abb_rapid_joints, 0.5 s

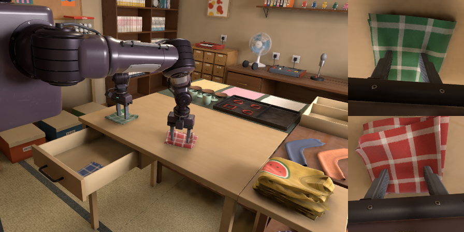R joints 88 18 -120 57 -54 11 -69, 630 -160 800, 12 6 -99, 41 -91 0, 59. L joints 79 20 -102 45 -68 2 -63, 633 214 799, 7 0 -100, 0 100 0, 46. Torso joints 729. Base. Camera -202 -709 1332, 75 53 -39, 60 -80 6
T_ROB_R: MoveAbsJ [87.5,18.0,-120.3,57.2,-54.0,11.5,-69.3], vmax, fine, tool0;
T_ROB_R: g_MoveTo 59.5;
T_ROB_L: MoveAbsJ [79.4,19.9,-102.1,44.7,-68.2,1.9,-63.5], vmax, fine, tool0;
T_ROB_L: g_MoveTo 45.7;
Set_torso [729.2];
Set_base [0.0,0.0,0.0];

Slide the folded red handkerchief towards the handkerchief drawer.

T_ROB_R: MoveAbsJ [86.6,16.3,-119.7,53.3,-55.1,12.1,-66.6], vmax, fine, tool0;
T_ROB_L: MoveAbsJ [79.0,19.6,-102.2,44.1,-67.8,1.9,-63.7], vmax, fine, tool0;
Set_base [0.0,-0.1,0.0];
